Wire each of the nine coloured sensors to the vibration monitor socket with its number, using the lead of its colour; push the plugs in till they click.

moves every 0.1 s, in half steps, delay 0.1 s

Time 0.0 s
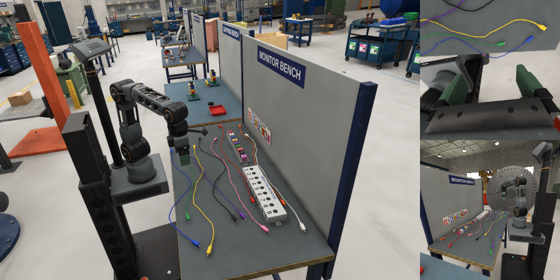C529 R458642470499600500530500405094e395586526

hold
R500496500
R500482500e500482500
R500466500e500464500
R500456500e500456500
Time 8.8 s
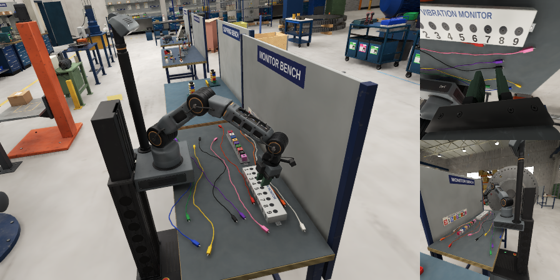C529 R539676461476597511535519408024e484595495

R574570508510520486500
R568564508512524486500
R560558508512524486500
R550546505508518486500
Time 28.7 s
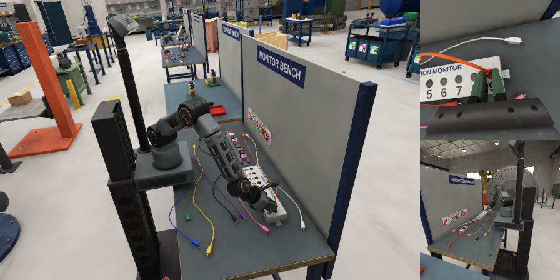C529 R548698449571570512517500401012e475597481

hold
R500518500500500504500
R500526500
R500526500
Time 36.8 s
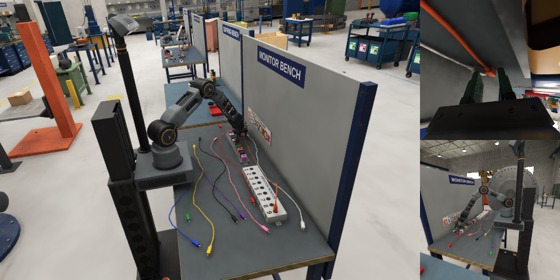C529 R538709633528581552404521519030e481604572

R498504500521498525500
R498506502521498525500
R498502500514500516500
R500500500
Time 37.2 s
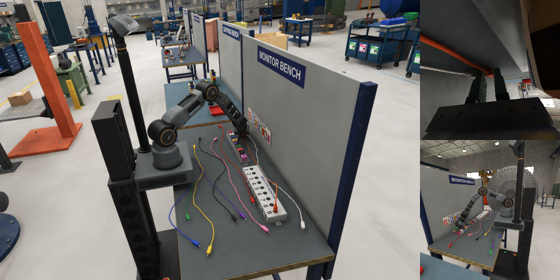C529 R537710633513576564402501519017e485607569

R498500502
hold
R500500498
R502500498500500500491
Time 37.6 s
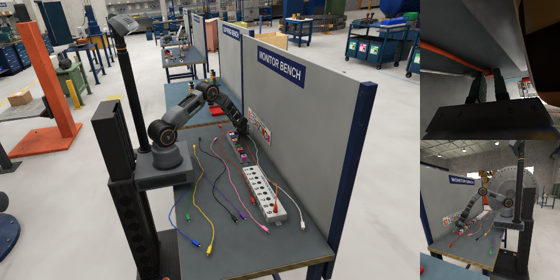C529 R537710633513575564402500520017e486608569

R502500500500500500482
hold
hold
hold
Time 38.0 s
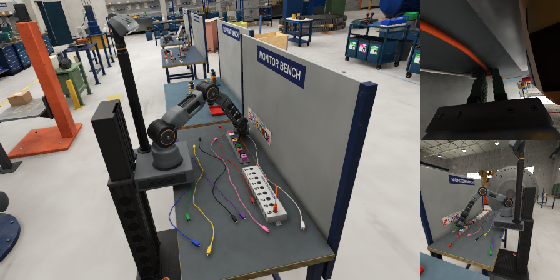C529 R537710633513575564402500520013e486608569

hold
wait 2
R494484486492488490500
R489468474487478480500
R487460468485476476500
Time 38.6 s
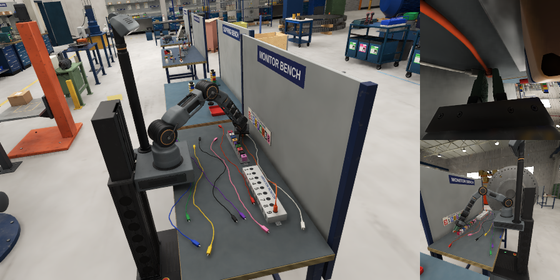C529 R537707631513577562401506514012e485606568

R487466466483476475500
R489470466483478475500
R489472464483478477500
R487474462481476477500
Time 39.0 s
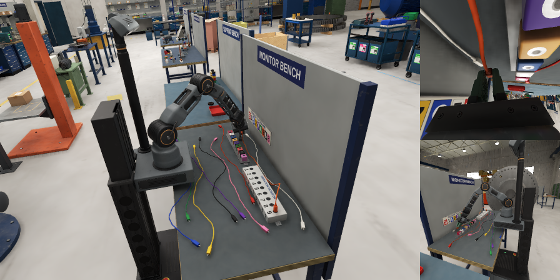C529 R534701625517581556403523497012e480596564

R487478462481476477500
R489480462481478477500
R489482460481478477500
R489484460481478477500
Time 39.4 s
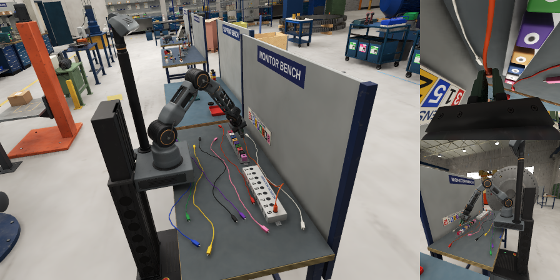C529 R531695616523585548411537475012e475588561

R489486460479478475500
R489488462479478477500
R489490462479478479500
R491492460479478477500
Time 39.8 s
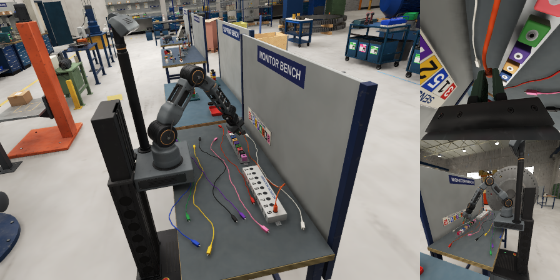C529 R529692607531587538426547452012e471582557

R491494462479480477500
R491496464479480479500
R493496464479478479500
R493496464477478479500
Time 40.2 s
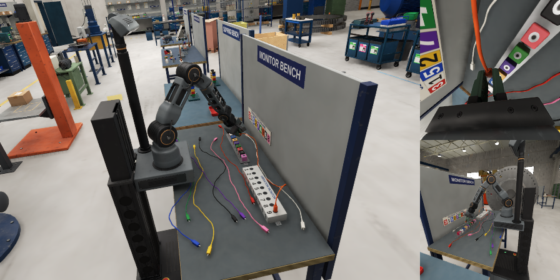C529 R527690599539587530442549435012e467579555

R493498466477480479500
R493500466477478479500
R495502468477478479500
R497502470477480479500
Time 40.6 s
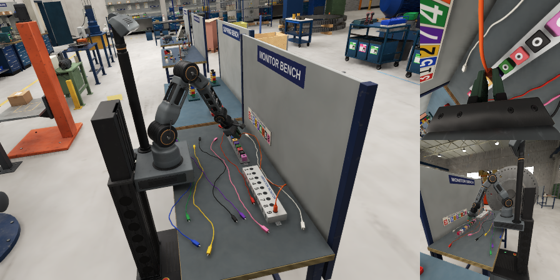C529 R525690591550584522465543417012e464576553

R497502472477480479500
R497500474477478481500
R499500476477478481500
R499504478477480479500
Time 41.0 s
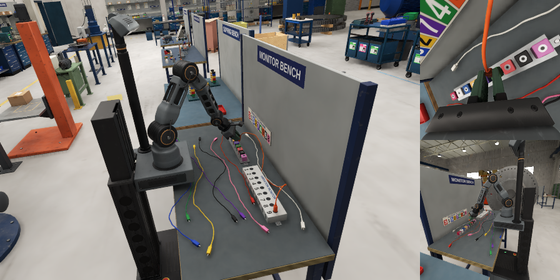C529 R525690586558580517483533407012e463576553

R499504480477480479500
R501504482475478479500
R500504484477478481500
R502506488477478481500
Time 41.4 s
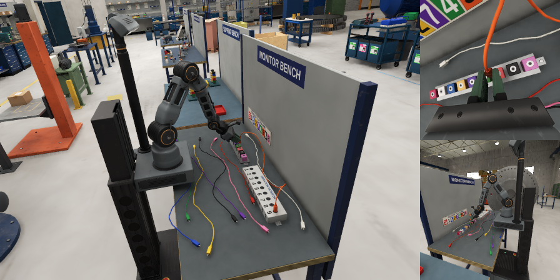C529 R525691581568572513505514401012e464577554

R502504490479480481500
R502502494486488488500
hold
R500500500
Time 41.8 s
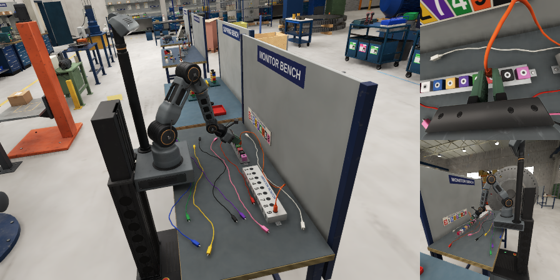C529 R525692579574566513517500402012e466578555

hold
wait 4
R498514500
R496528500
R498528500
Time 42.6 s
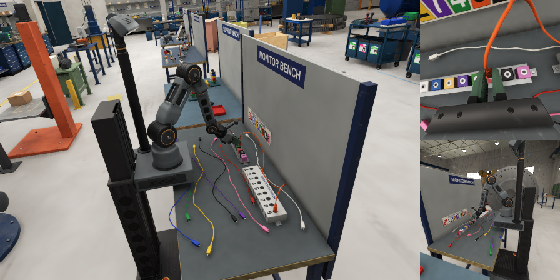C529 R525694579574566513517500401012e467579556

R500518500
R498518500
R498522500500500502500
R500530500498500506500
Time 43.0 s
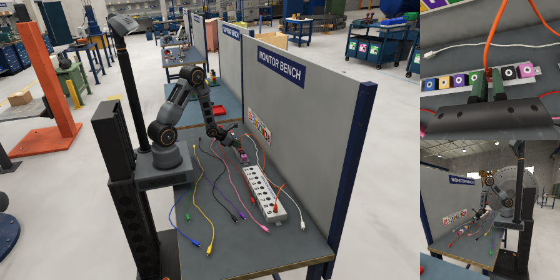C529 R525698579575565513517500401012e470583559

R500538500
R500536500
hold
R500528498
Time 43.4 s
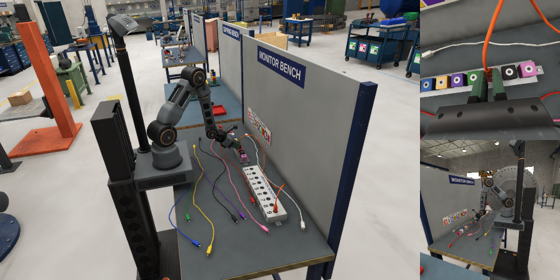C529 R525699579576564513517500401013e471585561

R500528500498498510500
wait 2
R500512500498498508500
R502498502498498504500
R502496502
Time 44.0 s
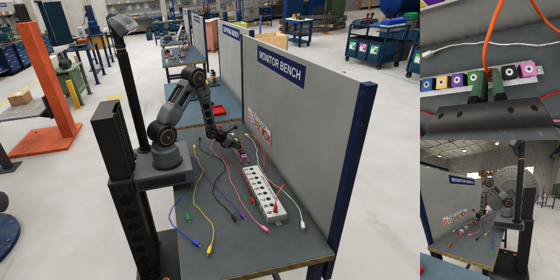C529 R525699579575565513517500401012e471585560

hold
R502496502500500500500
hold
R502496502500500498511
R502498502
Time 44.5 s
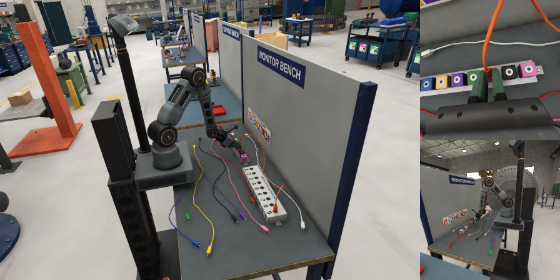C529 R525699579574566513517500402012e471584560

R502500502
R502502502500500500500
hold
hold
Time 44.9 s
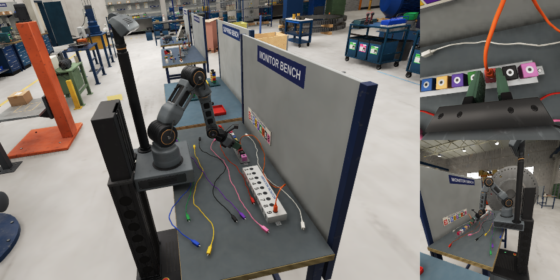C529 R525700579574566513517500402023e471584560

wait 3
R490492498
R482482495
R474464495
R472446495
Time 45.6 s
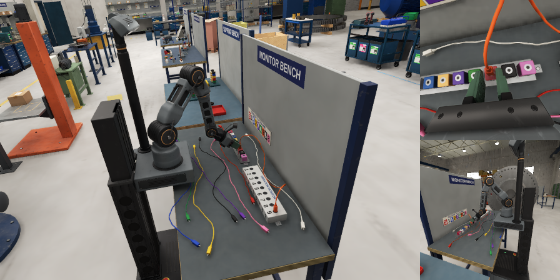C529 R523698579574566513517500401023e469583559

R474430495
R478418495
R480412495
R482418495
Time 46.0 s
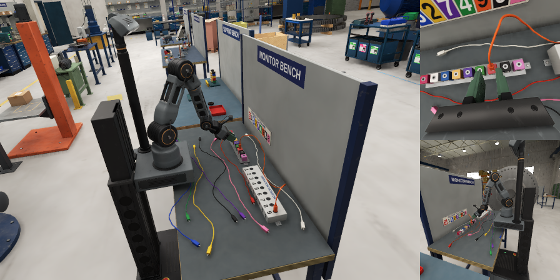C529 R517683578574566513517500402023e456571550

R490450498
R498484500
hold
hold
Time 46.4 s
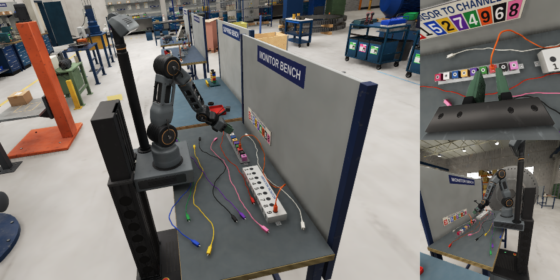C529 R515671577574566513517500402023e445566541

B501500501
B508500501
B518500500
B522500500
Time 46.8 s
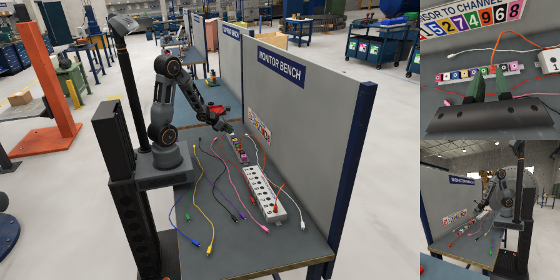C529 R516671578574566513517500402023e446566542

B515500501
hold
hold
R498500500
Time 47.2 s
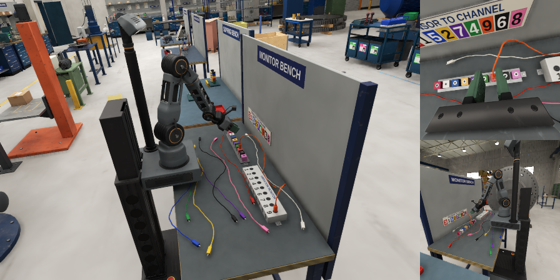C529 R523672579574566513517500402023e453566543

hold
hold
hold
hold
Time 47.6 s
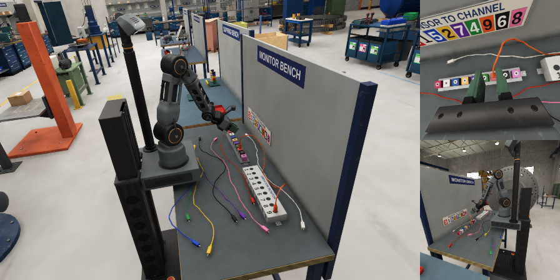C529 R522671579574566513518500402023e452566543

R517504481490488506500
R531506459482478511500
R538504441478474511500
R536500435476474511510
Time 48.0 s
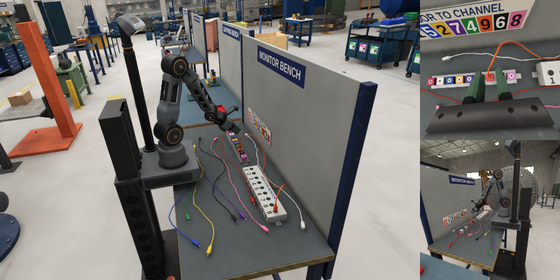C529 R525672575570570514526494404023e453566541

R536496425476476509500
R537494415476476509500
R535494409474478509500
R535492403472478509500
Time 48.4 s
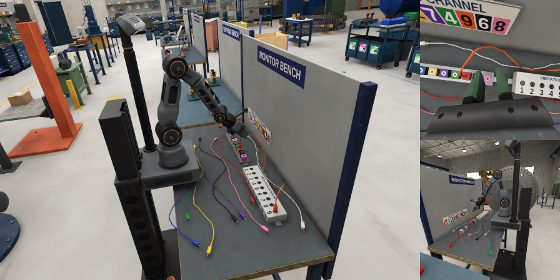C529 R533672558561578514545480413028e454565534

R533494401472480509500
R533494395472480509500
R531496395472482511500
R529496395470482511500
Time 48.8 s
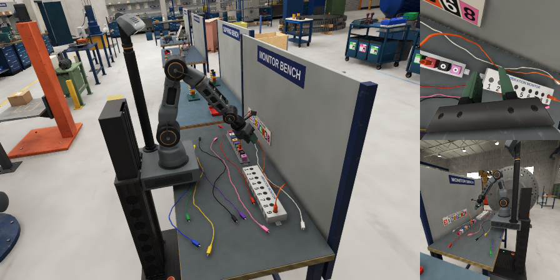C529 R541669537554584506560467428033e456565529

R529498395470482511500
R529500397470482513500
R529500401470484513500
R527502405470484513500
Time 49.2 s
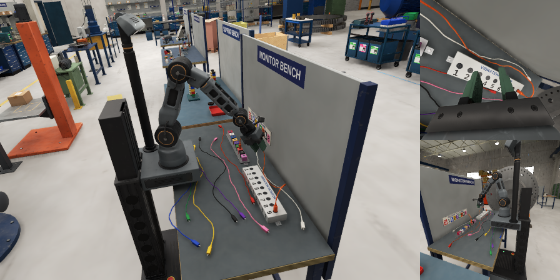C529 R546669517547588496572459443033e462567525

R527506407472484515500
R529508409471484517500
R529512413471484517500
R527514415471484517500
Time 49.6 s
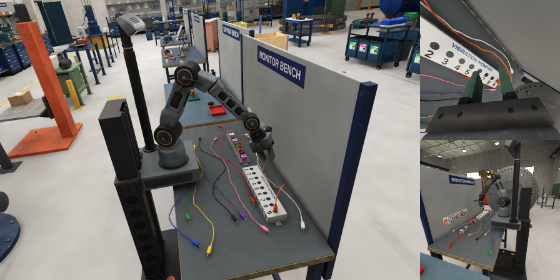C529 R552670493536591480584459465033e470571519

R526518419471484517500
R528522423471484517500
R530528427471484517500
R530532429473484517500
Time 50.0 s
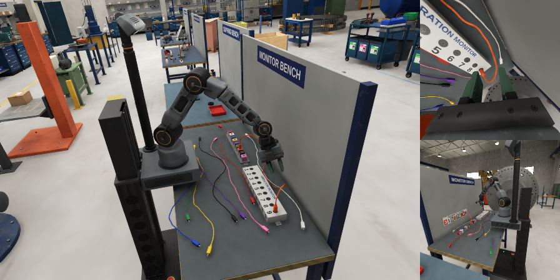C529 R558674474527589464593466484033e480578513

R530536433473484519500
R530540437473484519500
R532546441473482517500
R534552445473482517500
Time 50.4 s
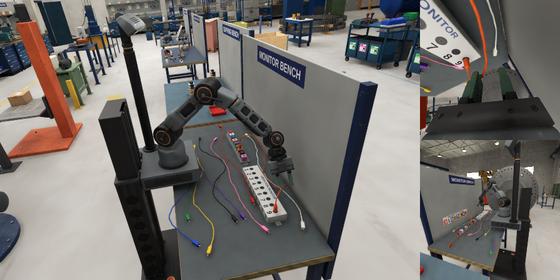C529 R563681458519584449598479501033e490588508

R534556451473482517500
R531558457476482515500
R529554469480486511500
R525546479484488510500
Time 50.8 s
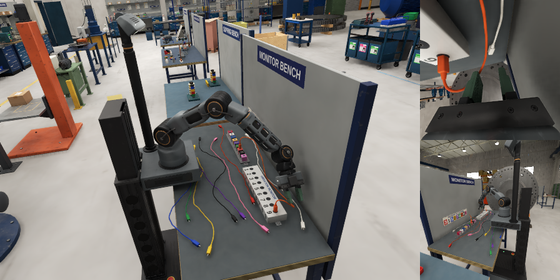C529 R570692446516575436598494517033e500603503

R514530490
R506510500
hold
hold
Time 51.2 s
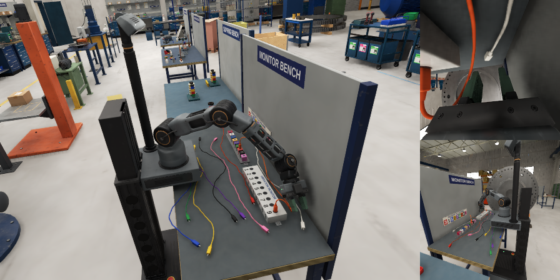C529 R573698442516571431597500523033e503610501

hold
hold
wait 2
R500500502
hold
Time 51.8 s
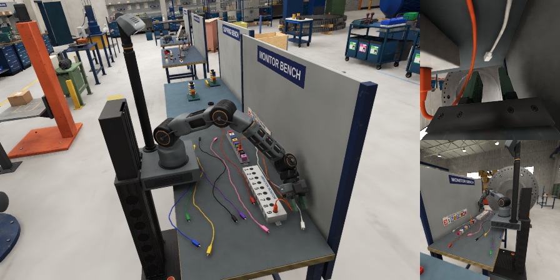C529 R573698443516571431597500523033e503610502

hold
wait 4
R507518478
R511536460
R509544462
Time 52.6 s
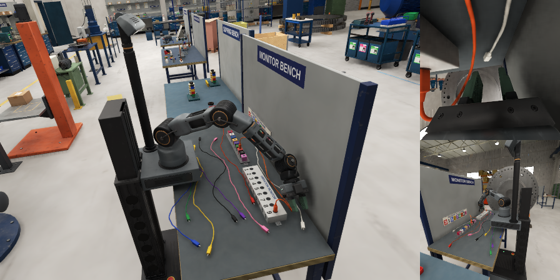C529 R573699442516571431597500523033e504612501

R505540476498500500484
R504524488
hold
R504500498
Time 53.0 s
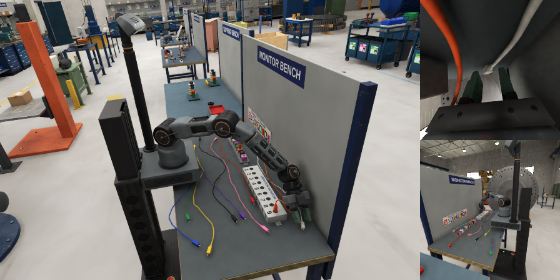C529 R575708435516571431597500522030e506622497

R506500500
R506500500
R504500500
R502506500
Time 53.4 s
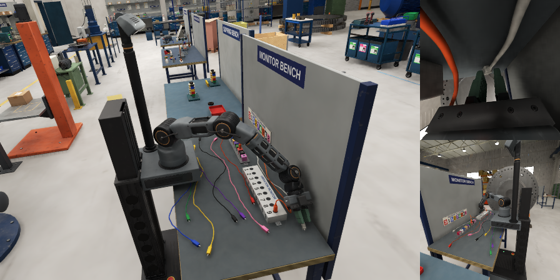C529 R576708435516571431597500522017e506623497

R502512500
hold
R500502500
R498500500500500500482
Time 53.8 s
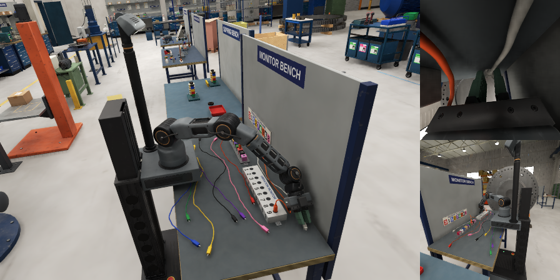C529 R577710435516571431597500522017e506624497

hold
R500500500
hold
hold
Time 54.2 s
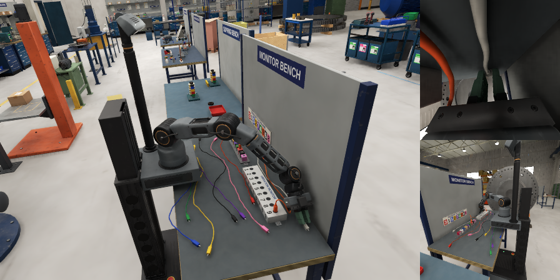C529 R576710435516571431597500522013e506624497

hold
R496476488502504492500
R493450474504508484500
R489428468507510476500
R489422472507512472500
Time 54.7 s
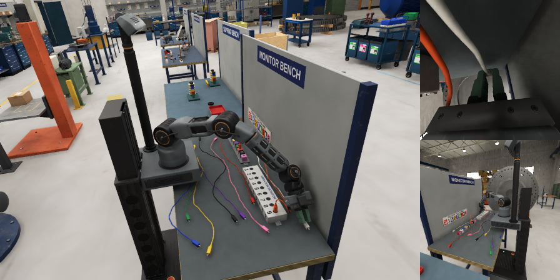C529 R576706433517570431598496520012e504620496

R487418482511514470500
R484422494513512468500
R482428509515512468500
R483438524519510471500
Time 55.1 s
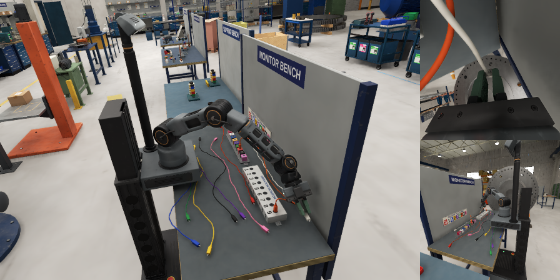C529 R573687428528570435595471509012e497605495

R483448535521508473500
R481456545523508473500
R480464557525508475500
R480474565527508477500
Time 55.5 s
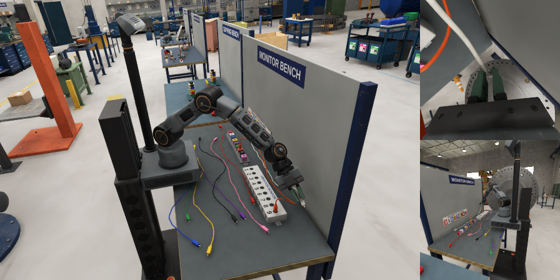C529 R569676434538572442588452498012e488591498

R480480571529508477500
R480486575529506479500
R480492579529506481500
R477498583531506481500
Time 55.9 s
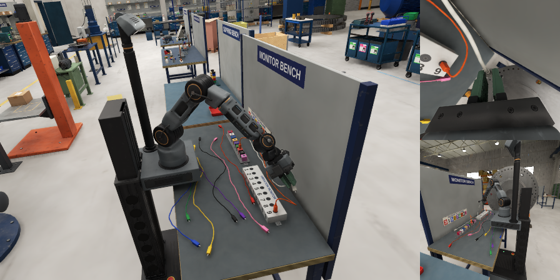C529 R564670451550575456576438480012e480581504

R477504585533508483500
R477508585532508485500
R477512585532508485500
R475514587534508487500
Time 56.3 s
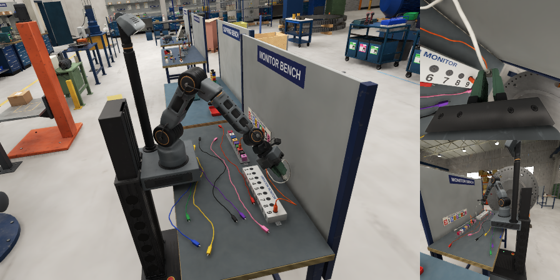C529 R560670469558576470565435460012e474575510

R475516585534508489500
R475520583534508489500
R476522581534510491500
R474522577534512493500
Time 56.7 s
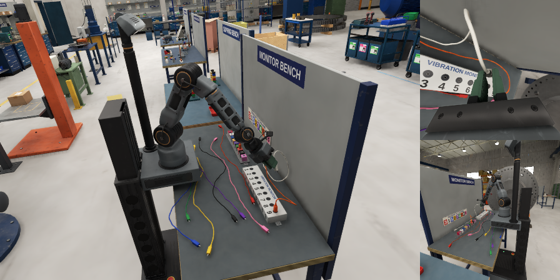C529 R554672487564576486555442440012e470571515

R474524575534512493500
R472526573534512493500
R472528567532514495500
R470528563532514499500
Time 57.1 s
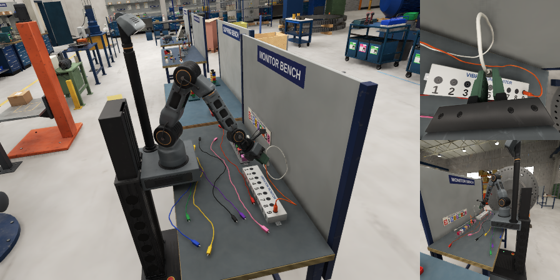C529 R549677502567574497546455424012e469570518

R470528559532516499500
R470530555532518499500
R468530549532518501500
R467532545530520503500
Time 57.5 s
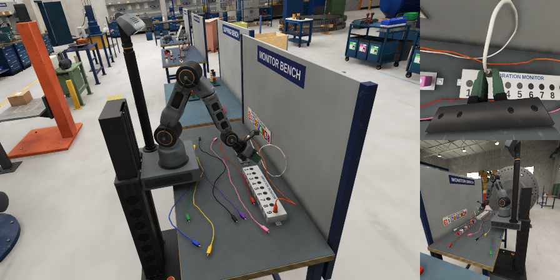C529 R542684517569572507533477409012e471571521

R467532539528520503500
R471530531524520503500
R483518518514512500500
hold
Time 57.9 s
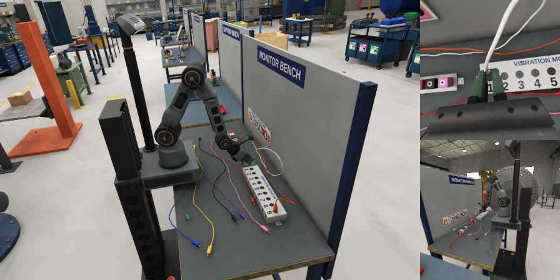C529 R535690526569571512519498402012e476574523

hold
hold
hold
hold
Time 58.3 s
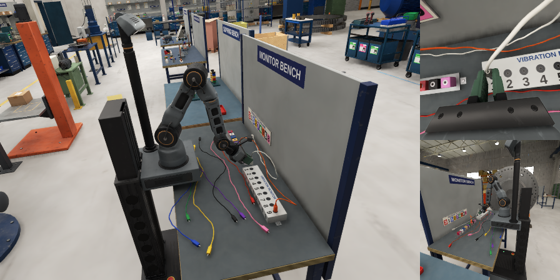C529 R534691527570571512517500401012e477574523

R500498498
hold
hold
hold
